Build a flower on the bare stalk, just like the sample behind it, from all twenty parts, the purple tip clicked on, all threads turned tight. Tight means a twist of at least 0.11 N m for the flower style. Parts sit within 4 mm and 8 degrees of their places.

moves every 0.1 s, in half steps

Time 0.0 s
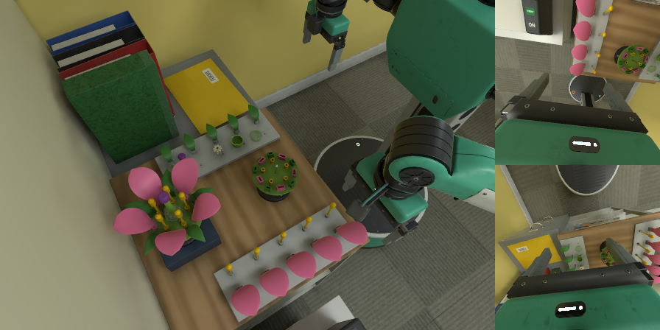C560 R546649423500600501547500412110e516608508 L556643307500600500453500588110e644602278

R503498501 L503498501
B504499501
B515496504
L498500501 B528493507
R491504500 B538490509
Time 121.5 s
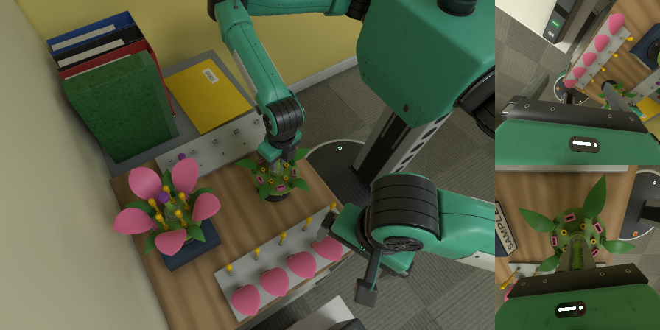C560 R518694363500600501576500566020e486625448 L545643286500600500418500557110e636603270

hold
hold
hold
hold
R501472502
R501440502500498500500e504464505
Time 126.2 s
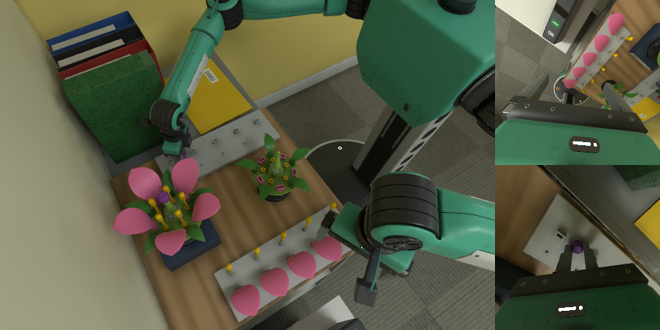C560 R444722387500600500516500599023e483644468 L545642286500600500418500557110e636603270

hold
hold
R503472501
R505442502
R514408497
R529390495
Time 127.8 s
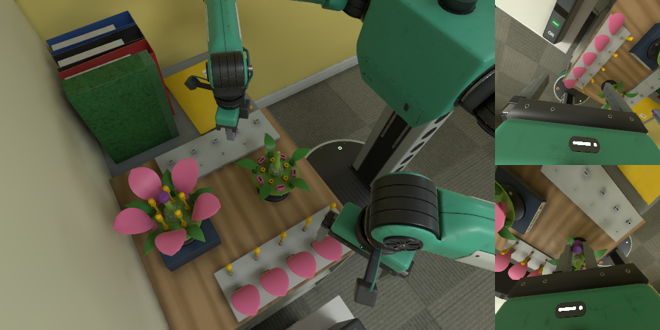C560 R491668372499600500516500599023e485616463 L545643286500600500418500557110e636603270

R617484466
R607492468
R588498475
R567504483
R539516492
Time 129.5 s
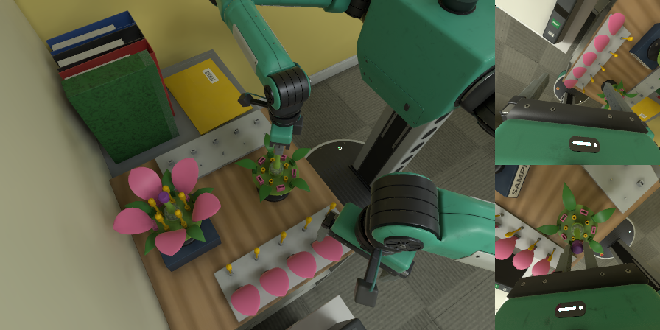C560 R518672363503600501516499599023e487616450 L545643286500600500418500557110e636603270

R499506503
R501508502500500496500
R504510503
R502510504
hold
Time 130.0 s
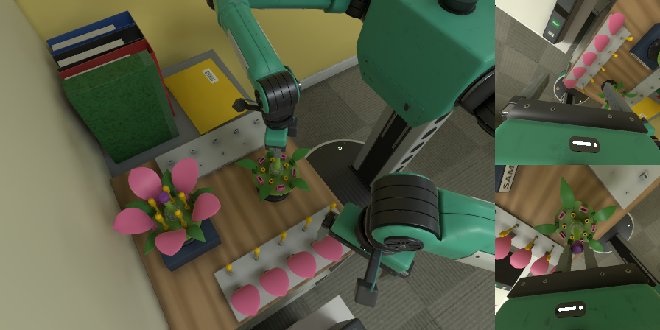C560 R518675363509600501516498599023e486619450 L545643286500600500418500557110e636603270

hold
R499500503
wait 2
R499506503
R499512503
R499516503
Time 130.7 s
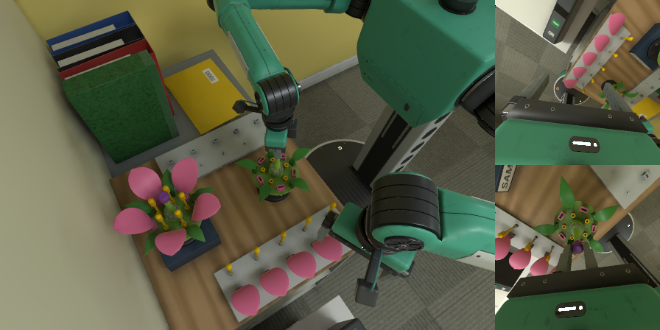C560 R518676363509600501516498599023e486620450 L545642286500600500418500557110e636603270

R499518503e499506498
Re500502500
hold
R499510503
R499500503
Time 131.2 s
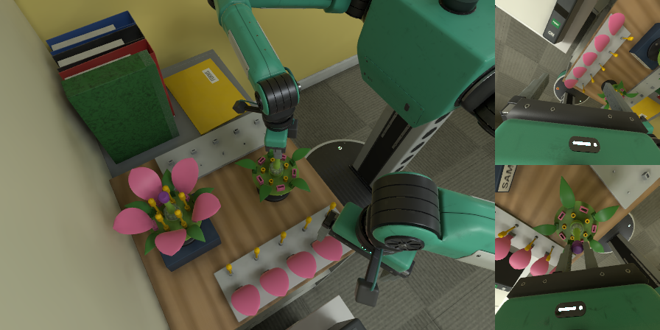C560 R518676363509600500516498599023e486619450 L545643286500600500418500557110e636603270

R499494503
R499490503
hold
hold
hold
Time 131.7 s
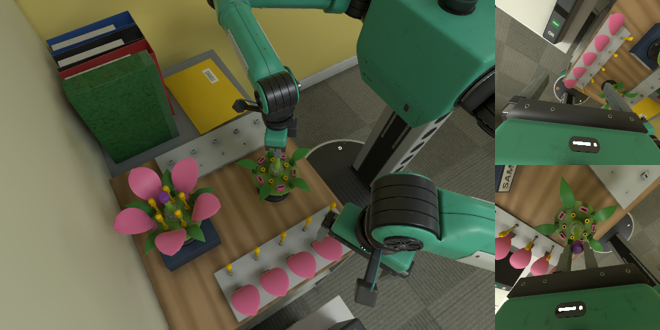C560 R518675363509600501516498599023e486618450 L545642286500600500418500557110e636603270

hold
R499492503
R499488503
R500494504
R502504504
R502508504
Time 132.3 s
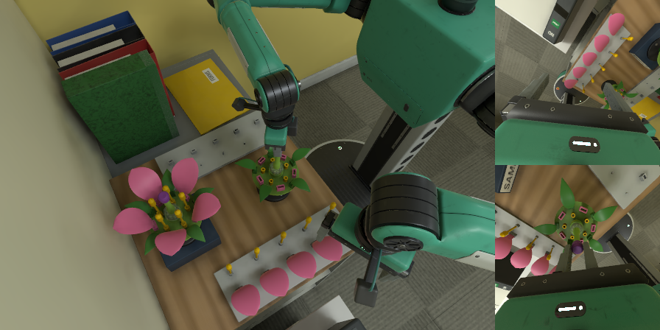C560 R518674363509600501516498599023e486618451 L545643286500600500418500557110e636603270

R501506502
hold
hold
hold
R501514502
R501522502
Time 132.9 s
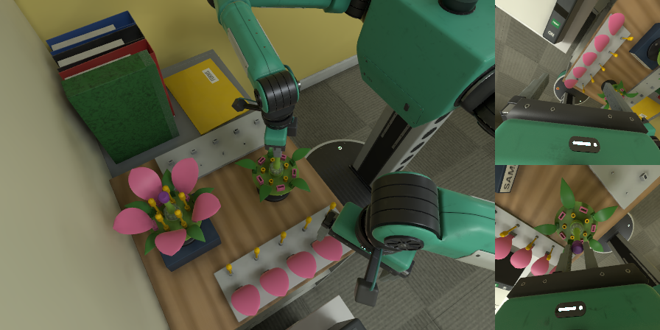C560 R518674363509600500516498599023e486618450 L545642286500600500418500557110e636603270

R501530502
R504534503
R504524503
R499516503
R499506503
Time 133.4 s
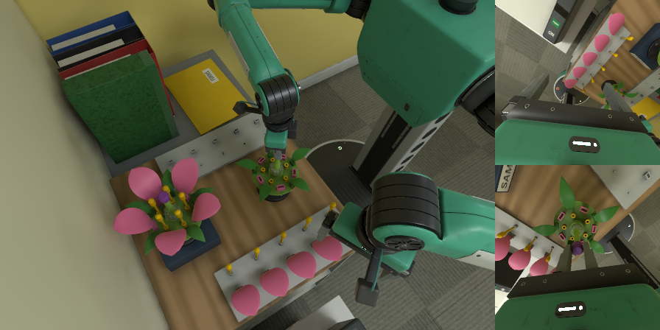C560 R518677363509600500516498599023e486620450 L545642286500600500418500557110e636603270

R499494503
R499488503
R499482503
hold
hold
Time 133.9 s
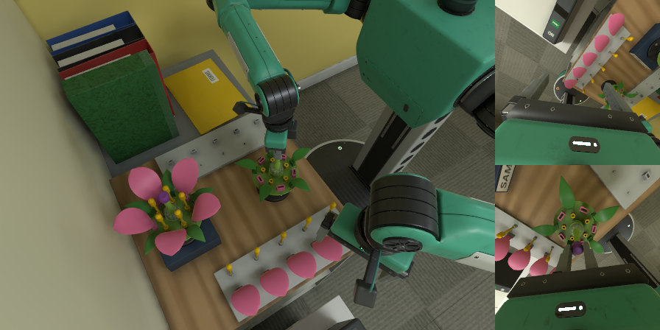C560 R518677363509600501516498599023e486620450 L545643286500600500418500557110e636603270

R499490503498500501511
R499496503
R499498503500500500500
hold
hold
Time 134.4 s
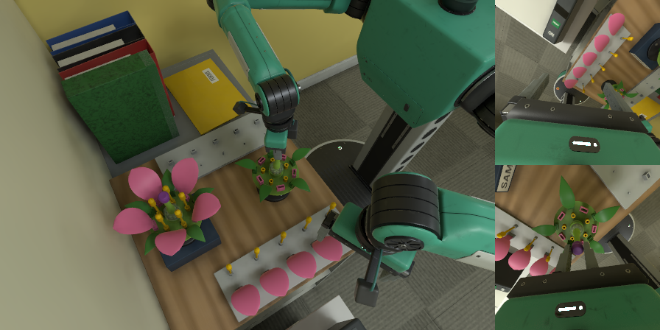C560 R518677363509600500516498599033e486620450 L545642286500600500418500557110e636603270

hold
hold
hold
R502476504 L510494529
R500452504 L516494557
R494446516 L523502589
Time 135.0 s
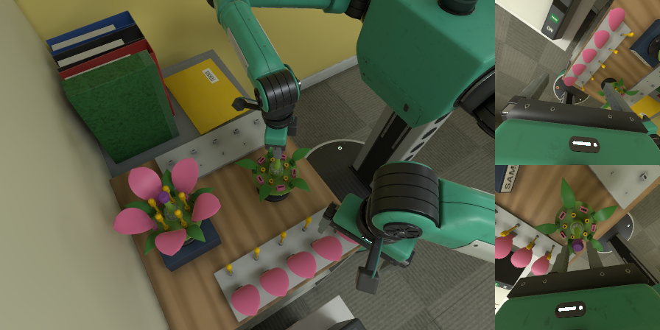C560 R518672363509600500516498599034e487617451 L547642292500600500418500557110e637603270

R484454532 L529516610500500500460e495488504
R464460560 L532536616499500498460
R450466584 L530552612499500498460
R442476600 L526572603500500500460
R440480605 L524586591501500502472e469514500
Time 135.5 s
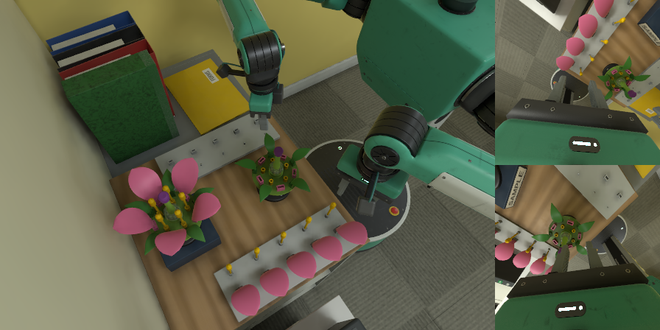C560 R508662380509600500516499599034e485614470 L554654320500600499418501557035e634602271

R438484606 L521600574e464518500
R438486606 L519606562502500499500e457528499
R438490606503500501500 L514610547e456538497
R438492606 L509606533e459538498
R438494606 L507590519
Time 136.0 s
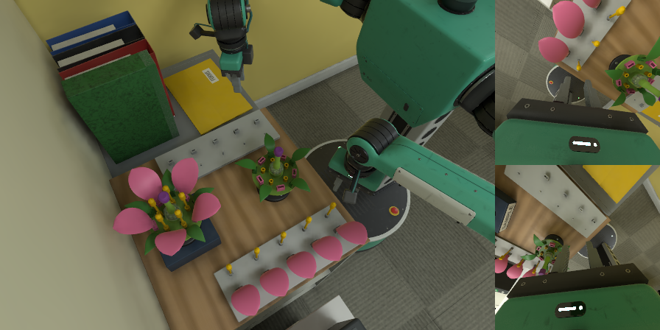C560 R491659408509600500516499599034e488617499 L559682335501600500418501557027e623609270

R440494605 L504570509
R443496601 L504552503
R448498594e531510567 L502538499
R459502571 L502524499
R474502546 L502514499
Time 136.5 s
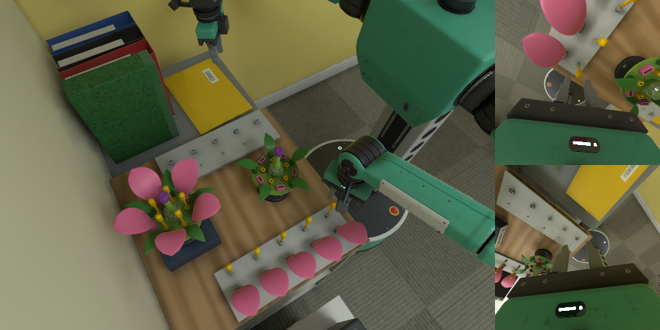C560 R476659434510600500516499599034e496622521 L559696336501600500418501557027e620616270

R490502520 L502506499
hold
hold
hold
R503498501
